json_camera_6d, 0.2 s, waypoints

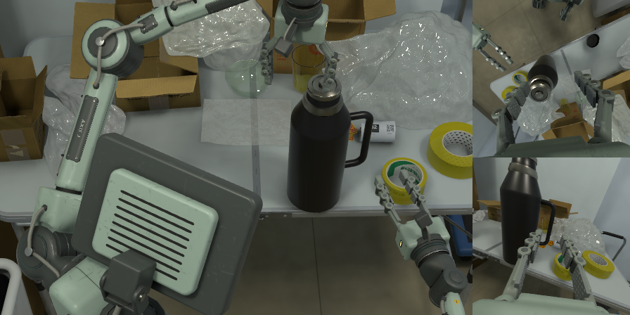R 308 50 1512, -26 -73 63, 96 -20 16, 40. L 111 -140 1398, 2 65 76, -98 -15 15, 92. Camera 1356, -1 -65 -76
{"right": {"position": [0.308, 0.050, 1.512], "rotation": [-0.008, -0.648, -0.761, 0.965, -0.205, 0.165], "gripper": 0.040}, "left": {"position": [0.111, -0.140, 1.398], "rotation": [-0.207, 0.749, -0.629, -0.978, -0.148, 0.146], "gripper": 0.092}}

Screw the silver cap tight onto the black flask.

{"right": {"position": [0.311, 0.056, 1.508], "rotation": [-0.007, -0.648, -0.762, 0.964, -0.206, 0.166], "gripper": 0.040}, "left": {"position": [0.111, -0.139, 1.398], "rotation": [-0.208, 0.746, -0.633, -0.978, -0.150, 0.144], "gripper": 0.092}}
